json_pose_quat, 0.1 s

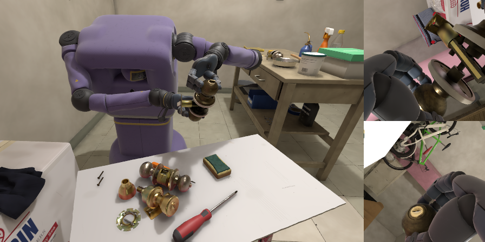R 533 302 182, 94 32 11, -32 95 -4, 39, tips 17 12 106, 26 67 106, 7 67 106. L 599 332 302, 92 28 -29, -31 95 -7, 39, tips 17 -11 106, 26 -66 106, 7 -66 106. Camera 1088 278 461, -87 -3 -48, -4 100 1
{"right": {"position": [0.533, 0.302, 0.182], "rotation": [0.737, -0.121, 0.656, 0.108], "gripper": 0.039, "thumb": [0.017, 0.012, 0.106], "index": [0.026, 0.067, 0.106], "middle": [0.007, 0.067, 0.106]}, "left": {"position": [0.599, 0.332, 0.302], "rotation": [0.594, -0.149, 0.788, 0.065], "gripper": 0.039, "thumb": [0.017, -0.011, 0.106], "index": [0.026, -0.066, 0.106], "middle": [0.007, -0.066, 0.106]}}

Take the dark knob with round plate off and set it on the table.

{"right": {"rotation": [0.735, -0.122, 0.659, 0.108], "gripper": 0.025, "thumb": [0.024, 0.059, 0.085], "index": [0.026, 0.035, 0.092], "middle": [0.007, 0.048, 0.101]}, "left": {"position": [0.599, 0.331, 0.303], "rotation": [0.593, -0.149, 0.789, 0.065], "gripper": 0.024, "thumb": [0.022, -0.058, 0.086], "index": [0.026, -0.034, 0.091], "middle": [0.007, -0.047, 0.100]}}
